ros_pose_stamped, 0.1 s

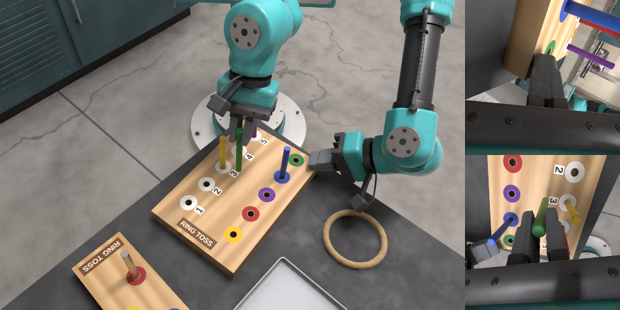R 774 -9 159, 34 -9 -94, -27 -96 0, 11. L 738 146 44, -21 -84 -50, -12 -48 87, 0. Camera 1226 4 691, -60 -4 -80, -7 100 0
right_pose: {position: {x: 0.7739, y: -0.0089, z: 0.1589}, orientation: {x: 0.975, y: -0.133, z: 0.176, w: 0.022}}
right_gripper: {position: 0.0114}
left_pose: {position: {x: 0.7375, y: 0.1460, z: 0.0439}, orientation: {x: 0.859, y: -0.106, z: -0.058, w: 0.497}}
left_gripper: {position: 0.0000}

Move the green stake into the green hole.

right_pose: {position: {x: 0.7458, y: 0.0308, z: 0.1569}, orientation: {x: 0.975, y: -0.133, z: 0.176, w: 0.021}}
right_gripper: {position: 0.0004}
left_pose: {position: {x: 0.7374, y: 0.1459, z: 0.0370}, orientation: {x: 0.862, y: -0.106, z: -0.056, w: 0.492}}
left_gripper: {position: 0.0003}
